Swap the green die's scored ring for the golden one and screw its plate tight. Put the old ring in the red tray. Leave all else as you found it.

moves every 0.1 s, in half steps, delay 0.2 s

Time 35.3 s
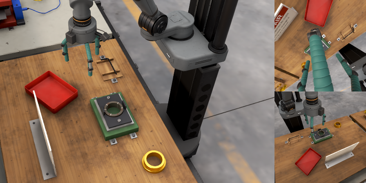C547 R464736500500600500462500592128e507666540

hold
B500505500
B500518500
B500534500
B500547500
B500552500
B500550500
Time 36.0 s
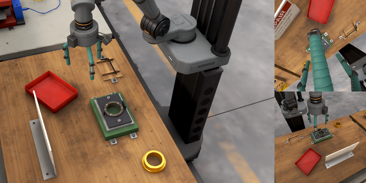C547 R467736491500600499462501592128e509666534

B500541500
B500526499
hold
hold
hold
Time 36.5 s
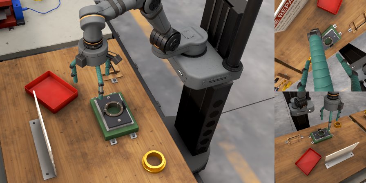C547 R476736470500600500462500592128e518666512

hold
hold
hold
hold
R502504510500510496460
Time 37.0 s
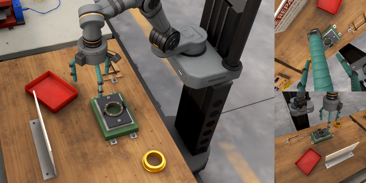C547 R475736472500600500462500592128e518666513

R506508517504524489460
R508514532508544483460
R511518543512560479460
R513522553518570476460
R515522557522574475465
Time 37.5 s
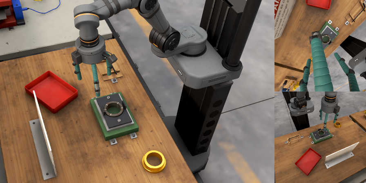C547 R477738477509600502485499599111e516667513

R515524557525572478500
R515524557528572480500
R515522557532572483500
R514522555533570485500
R514522555534570489500
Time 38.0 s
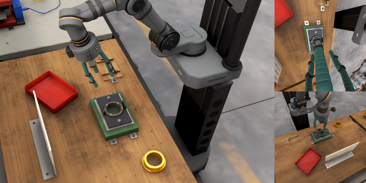C547 R480744492533594509548475584072e507671515

R514524555538568492500
R514524555538568496500
R513522553537566499500
R511522554538566501500
R511522554537566505500
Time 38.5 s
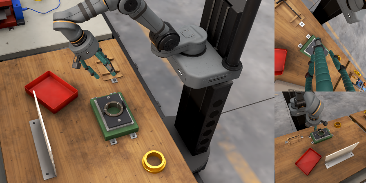C547 R484751508549587512584450520072e501673521

R511524554536566508500
R511522554535566510500
R511524554534566513500
R509524553532566516500
R511524552529568520500
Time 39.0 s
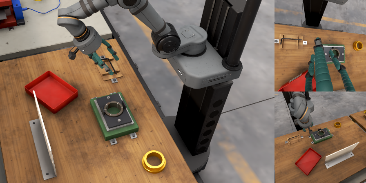C547 R487758523549587509578460452072e504671527

R509522553527568521500
R509522553523568522500
R507524554518572525500
R508524551513572525500
R509524553510572526500
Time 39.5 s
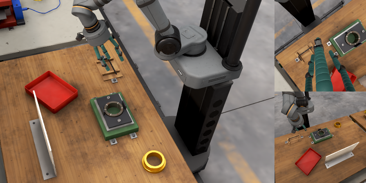C547 R489764536537593502542485410072e511666533

R506524552503574527500
R505524550499574527500
R506522552493574527500
R506522552487574525500
R504522553480574524500
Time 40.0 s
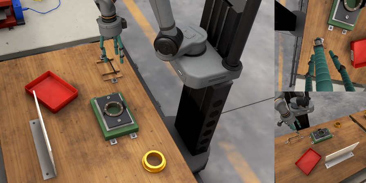C547 R491770549510599487476490403072e525661541

R503522551473576523500
R504522548461582524500
R504524547453584523500e512528604
R501528541468556517500e511536587
R502534528e503534551
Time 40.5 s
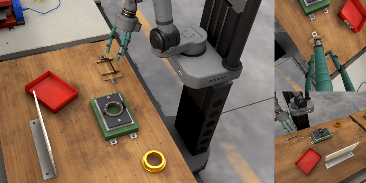C547 R493777564466588466422454458072e532662562

R501534513e496524526
R500526504e496518511
R501514502
hold
hold
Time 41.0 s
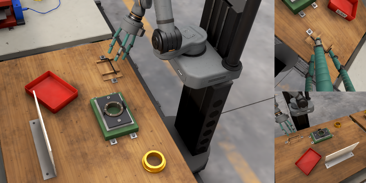C547 R493784568461585465420450467072e532669570

hold
hold
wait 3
R497504499500502500460
R496510495500502500460
R492518493500500500460
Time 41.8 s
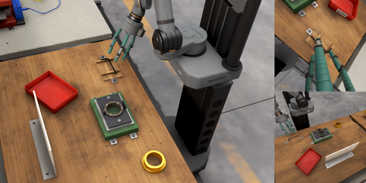C547 R493784568461585465420450467072e532669570

R489524490500498500460
R486528489500498500463
R486528489
R489526490
R490524492
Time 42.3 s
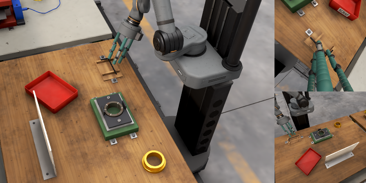C547 R490790566461585465420450467038e528673573

R490520493
R492516493
R495512494
R497508497
R497508497500500500478
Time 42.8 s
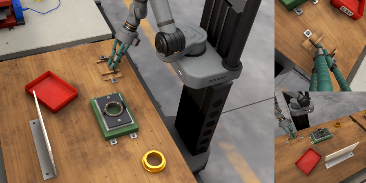C547 R488796564461585465420450466023e526677574

hold
hold
hold
hold
hold
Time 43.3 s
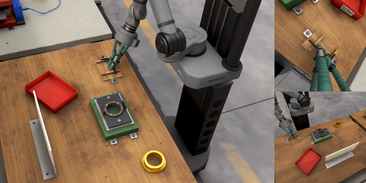C547 R487796564462586465420451466013e525677574

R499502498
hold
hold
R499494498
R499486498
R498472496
